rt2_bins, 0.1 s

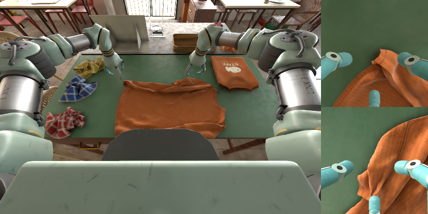R 669 -210 912, 21 0 -98, -97 -8 -21, 66, tips 0 -41 146, 35 20 146, -35 20 146. L 649 274 906, 11 1 -99, 90 -42 9, 72, tips 0 45 146, 38 -22 147, -38 -22 146. Base. Head 0 58. Camera 96 0 1387, 53 0 -85, 0 -100 0

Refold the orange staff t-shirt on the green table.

0 130 132 122 128 131 128 189 128 128 128 128 128 128 128 128 128 129 127 123 129 131 128 131 128 129 128 131 127 128 125 127 128 128 128 128 128 128
